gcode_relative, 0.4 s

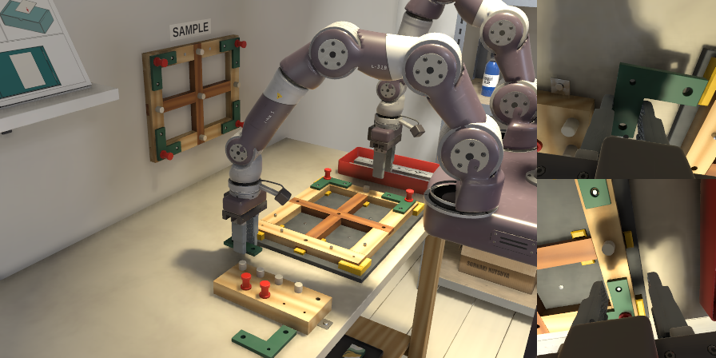R 347 -150 87, 0 0 -100, 0 -100 0, 46. L 467 302 37, -1 0 -100, -1 -100 0, 29. Base. Camera -147 1135 647, 51 -76 -40, -83 -56 2

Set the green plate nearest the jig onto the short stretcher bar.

T1 G91 G1 X0.1 Y-0.3 Z0.1
T2 G91 G1 X0.0 Y-72.1 Z16.9 A0.0 B0.0 C0.0 S0.7
